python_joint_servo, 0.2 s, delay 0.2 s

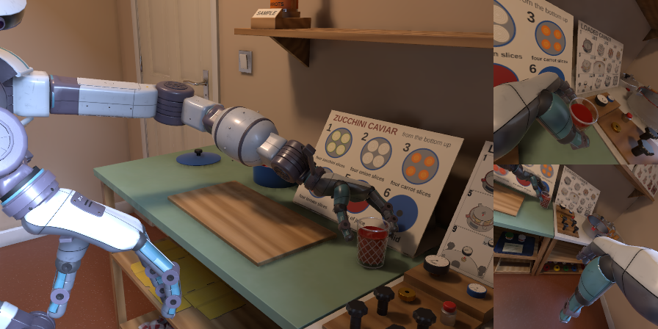R joints 50 135 -39 135 84 -17 41, 491 -491 185, 0 0 -100, 100 0 0, 119, tips 21 -14 152, 30 130 154, 6 130 155. L joints 116 21 -98 71 48 -23 109, 994 -119 73, 16 -77 -61, -98 -20 0, 92, tips 22 -1 154, 29 -113 154, 6 -114 155. Torso joints 334. Base. Camera 608 -1015 543, 11 94 -32, 99 -12 0
right.servo_j([0.875, 2.354, -0.685, 2.364, 1.471, -0.299, 0.711])
right.gripper.move(0.119)
right.move_thumb(0.021, -0.014, 0.152)
right.move_index(0.030, 0.130, 0.154)
right.move_middle(0.006, 0.130, 0.155)
left.servo_j([2.020, 0.374, -1.704, 1.246, 0.833, -0.398, 1.909])
left.gripper.move(0.092)
left.move_thumb(0.022, -0.001, 0.154)
left.move_index(0.029, -0.113, 0.154)
left.move_middle(0.006, -0.114, 0.155)
torso.move(0.334)
base.move(0.000, 0.000, 0.000)

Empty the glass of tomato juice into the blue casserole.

right.servo_j([0.876, 2.354, -0.686, 2.364, 1.472, -0.298, 0.710])
left.servo_j([1.990, 0.341, -1.682, 1.211, 0.792, -0.403, 1.923])
left.gripper.move(0.087)
left.move_thumb(0.022, -0.006, 0.153)
left.move_index(0.029, -0.109, 0.154)
left.move_middle(0.006, -0.112, 0.155)
